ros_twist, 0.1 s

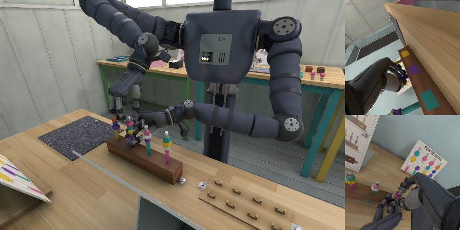R 504 -147 152, 5 5 -100, 95 -32 4, 22, tips 15 28 125, 24 65 126, 6 65 125, -10 40 66, -21 39 60. L 517 -142 65, 96 -12 -26, 12 99 0, 0, tips 14 -42 123, 23 -54 125, 5 -49 123, -10 -43 56, -22 -42 51. Base. Camera 885 204 407, -79 -41 -46, -45 89 -3

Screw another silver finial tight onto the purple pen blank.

right_twist: {linear: {x: 0.006, y: -0.001, z: 0.006}, angular: {x: -0.13, y: -0.11, z: 1.86}}
right_gripper: {position: 0.021}
right_thumb: {thumb_x: 0.000, thumb_y: 0.000, thumb_z: 0.000}
right_index: {index_x: 0.000, index_y: 0.000, index_z: 0.000}
right_middle: {middle_x: 0.000, middle_y: 0.000, middle_z: 0.000}
right_ring: {ring_x: 0.000, ring_y: 0.000, ring_z: 0.000}
right_little: {little_x: 0.000, little_y: 0.000, little_z: 0.000}
left_twist: {linear: {x: 0.000, y: 0.000, z: 0.000}, angular: {x: 0.00, y: 0.00, z: 0.00}}
left_gripper: {position: 0.000}
left_thumb: {thumb_x: 0.000, thumb_y: 0.000, thumb_z: 0.000}
left_index: {index_x: 0.000, index_y: 0.000, index_z: 0.000}
left_middle: {middle_x: 0.000, middle_y: 0.000, middle_z: 0.000}
left_ring: {ring_x: 0.000, ring_y: 0.000, ring_z: 0.000}
left_little: {little_x: 0.000, little_y: 0.000, little_z: 0.000}
cmd_vel: {linear: {x: 0.000, y: 0.000}, angular: {z: 0.00}}
